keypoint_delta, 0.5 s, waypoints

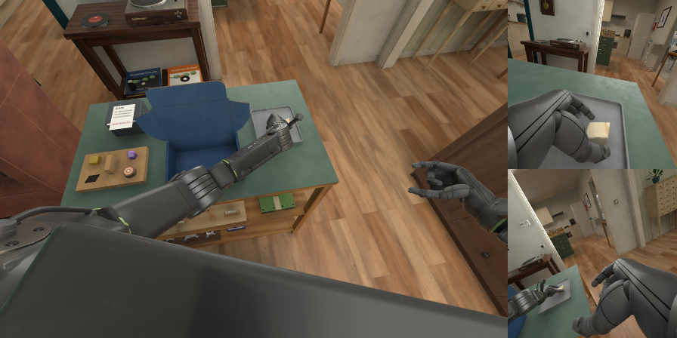R 352 399 206, -79 47 40, 45 0 89, 35, tips 12 6 104, 12 72 105, 5 36 62, -9 34 56, -18 32 50. L 118 598 546, 56 68 47, 65 0 -76, 27, tips 12 -12 105, 13 -67 105, 6 -36 62, -8 -34 56, -18 -33 50. Base. Camera 629, 0 87 50, 100 0 0

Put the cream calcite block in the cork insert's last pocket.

R500500500498500495502500503t500500500i500500500m500500499l500500500 L501503502495500504505499493t500495500i500505500m500500500l500500500 B500500500
